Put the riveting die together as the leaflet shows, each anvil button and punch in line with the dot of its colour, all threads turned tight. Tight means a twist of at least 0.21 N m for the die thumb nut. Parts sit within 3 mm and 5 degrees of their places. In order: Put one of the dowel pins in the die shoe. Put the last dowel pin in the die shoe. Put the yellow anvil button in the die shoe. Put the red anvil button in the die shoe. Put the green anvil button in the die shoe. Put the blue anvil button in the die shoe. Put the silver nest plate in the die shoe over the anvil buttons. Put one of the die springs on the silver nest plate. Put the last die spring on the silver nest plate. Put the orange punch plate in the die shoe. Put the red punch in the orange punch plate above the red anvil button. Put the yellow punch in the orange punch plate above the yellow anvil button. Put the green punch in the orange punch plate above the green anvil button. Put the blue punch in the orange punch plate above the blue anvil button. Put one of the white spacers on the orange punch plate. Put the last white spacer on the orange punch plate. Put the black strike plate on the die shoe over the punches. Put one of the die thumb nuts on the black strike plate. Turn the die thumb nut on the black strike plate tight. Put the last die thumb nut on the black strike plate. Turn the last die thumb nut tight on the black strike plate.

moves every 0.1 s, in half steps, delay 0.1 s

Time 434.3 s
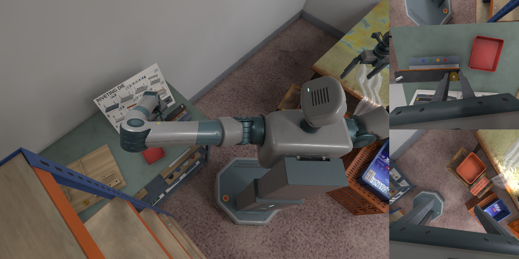C565 R708737438500600500600500497128e735630367 L441784395500600500434500425029e444668326

hold
L500498498500546500500
L500498498500582500500
L500498498500582500500
L501498496500550500500
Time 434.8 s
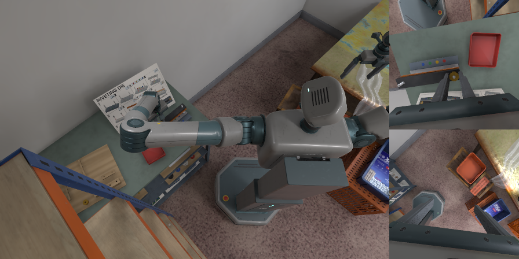C565 R708737438500600500600500497128e735630367 L441784395500600499421500438029e444669325

hold
L501498496
L501498496500504500500
hold
hold
hold
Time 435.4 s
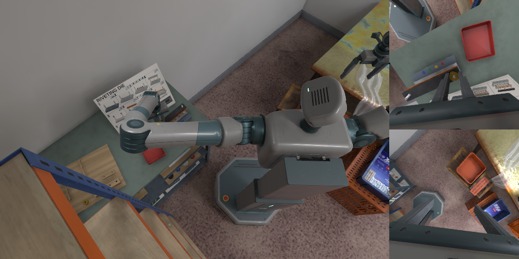C565 R708737438500600500600500497128e735630367 L441784395500600500410500456027e444669325

L501498496500502500515
hold
hold
hold
L502486498
L502466498
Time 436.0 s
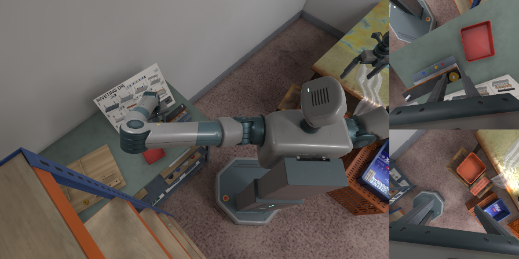C565 R708737438500600500600500497128e735630368 L441784395500600500410500457042e444669325

L502448498
L502440500
L502450500
hold
L502486498
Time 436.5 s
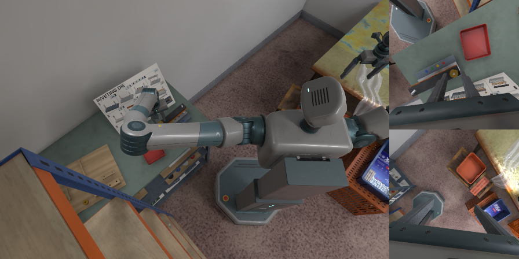C565 R708737438500600500600500497128e735630367 L441776395500600500410500457042e446665322

hold
hold
hold
B500501500
B499509500
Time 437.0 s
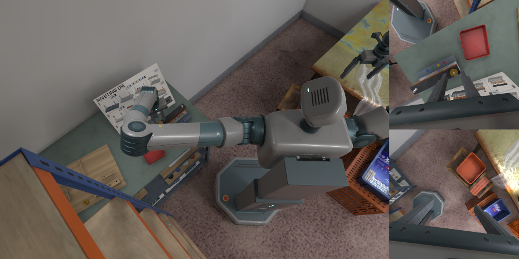C565 R708737438500600500600500497128e735630368 L441775395500600500410500457042e446665321

B498524501
B497540501
B497550501
B497553501
B497549502
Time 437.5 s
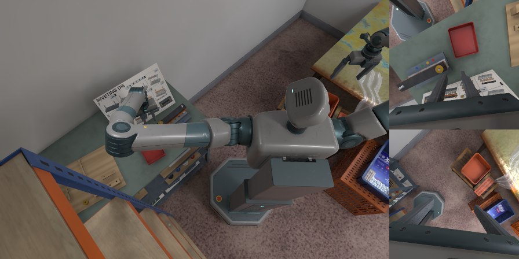C565 R691737438500600500600500498128e720630367 L424775394500600500410500457042e432665321

B497538501
B498522500
hold
hold
hold
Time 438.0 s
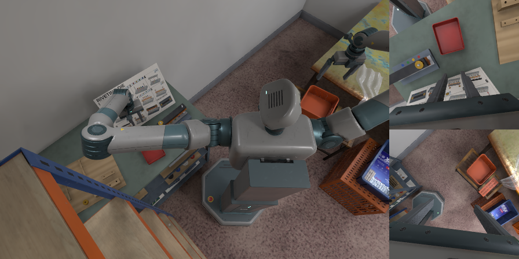C565 R678737437500600500600500498128e705631366 L411774393500600500410500457042e416664319

hold
hold
hold
hold
hold
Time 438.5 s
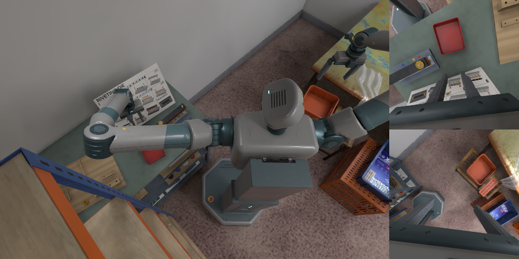C565 R676737437500600500600500498128e704630367 L410775393501600500410500457042e416665319

hold
L499488494500494500500
L491480489500486500500
L481476480502474502500
L476476473502464502500
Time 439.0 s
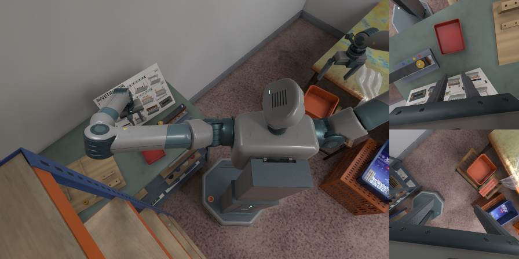C565 R677737437500600500600500498128e704630367 L409772392500600500413500451042e417663318

L473480467502456502500
L469484466502452502500
L467490464502450502500
L465494464502450502500
L467496462503450504500
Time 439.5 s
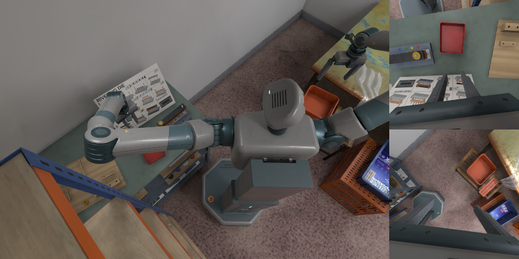C565 R677737437500600500600500498128e704630367 L403770385499600501433500426042e420659313

L467498460503450504500
L466498458503450504500
L466500458500450502500
L466504458500450502500
L464504458501450504500
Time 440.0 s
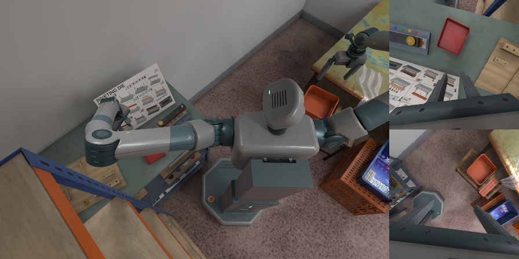C565 R677737437500600500600500498128e704630367 L396770378497600502460501408042e423656310

L464506454501450504500
L464506454501452504500
L463506452501452504500
L463506452501450504500
L461506451501450504500
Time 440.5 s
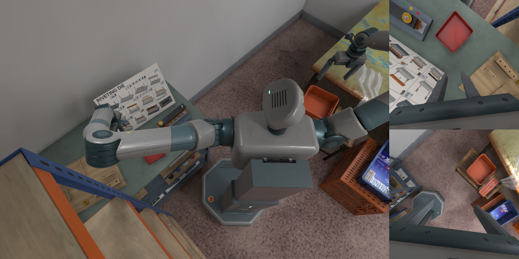C565 R677737437500600500600500498128e704630367 L388772369494600501497501400042e425654308

L463508448498450502500e505488505
L461508447499450504500
L460508445499450504500
L458508443499450504500
L460508441498450502500
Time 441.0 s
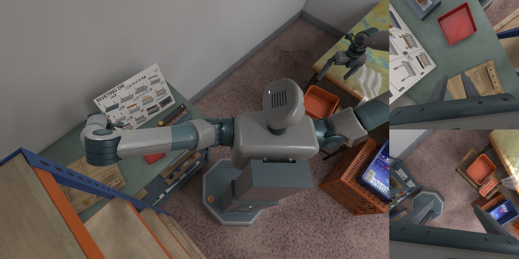C565 R677737437500600500600500498128e704630367 L380774358492600498532500405042e426652309

L457508437498450502500
L457508435498452502500
L457510431499450504500
L454510427499450504500
L454512423499450504500e494508501
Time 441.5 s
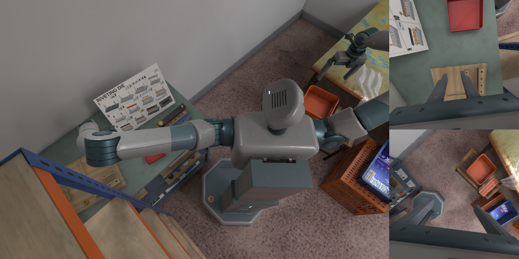C565 R677737437500600500600500498128e704630367 L372776347493600495560500420042e425653308

L451512418498450502500
L448512410496450503500
L445514402496452503500
L444514392496452503500
L440516383496452503500
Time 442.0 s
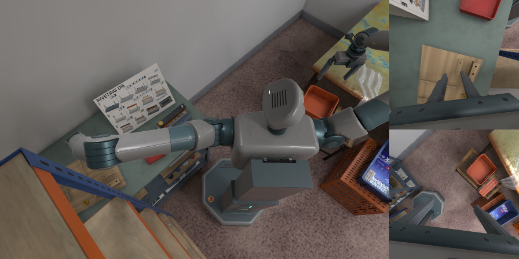C565 R677737437500600500600500498128e704630367 L361779330494599491584500445042e424657307

L439518375496456503500e485548482
L439520371496460503500e483556480
L440522369498468502500e485564476
L444526368498474502500e484574472
L449536376498482502500e482582474
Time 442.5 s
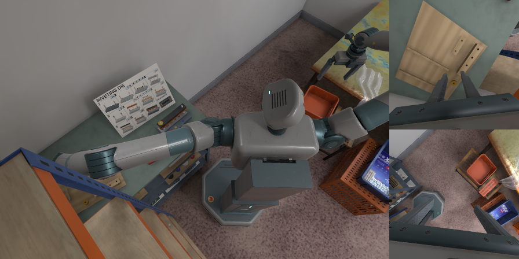C565 R677737437500600500600500498128e704630367 L347784302497599488596500473042e420671301

L457544387498488502500
L469548415
L481544444
L492528471
hold
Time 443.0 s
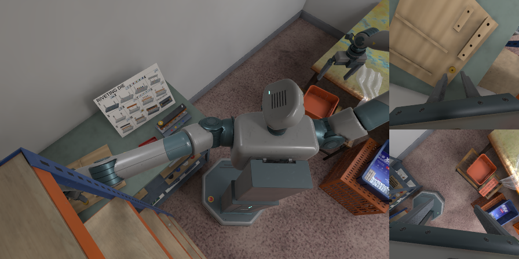C565 R677737437500600500600500498128e704630367 L341792286497599488598500478042e418684297

L501502494
L502498498498500500500
hold
hold
hold
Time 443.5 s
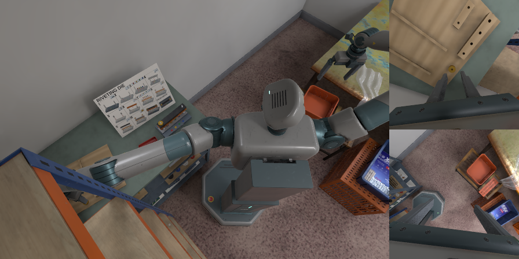C565 R677737437500600500600500498128e704630367 L341794285497599487598500478042e418686297

hold
hold
L500512498
L495526495
L493546495e493554495
L491556495e493564495
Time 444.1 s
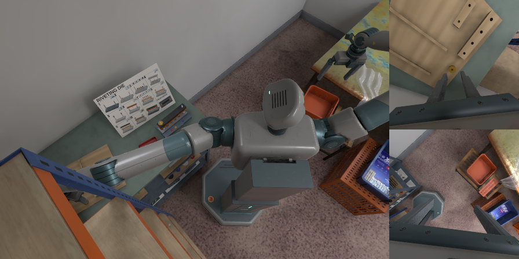C565 R677737437500600500600500498128e704630367 L340797285497599487598500478042e417690297

L491560493e497570492
L493558493e497566496
L495548495e499558496
L500536498e499546494
L500520498
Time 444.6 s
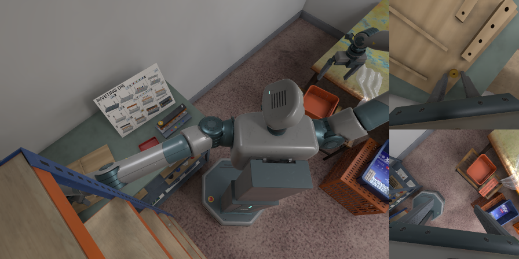C565 R677737437500600500600500498128e704630367 L339808284497599487598500478042e416703296

hold
hold
L502498500
hold
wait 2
L502498500500500500460
